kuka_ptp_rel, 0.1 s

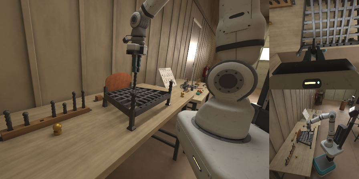R joints 42 5 122 0 53 -7, 351 -259 261, 0 0 -100, -58 -82 0, 18. Torso joints 511. Base. Camera 339 382 329, 2 -97 -26, -100 -4 7

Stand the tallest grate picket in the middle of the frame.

PTP_REL {A1 3.83, A2 -1.17, A3 1.50, A4 -0.05, A5 -0.34, A6 -3.80}
GRIP(0.0)
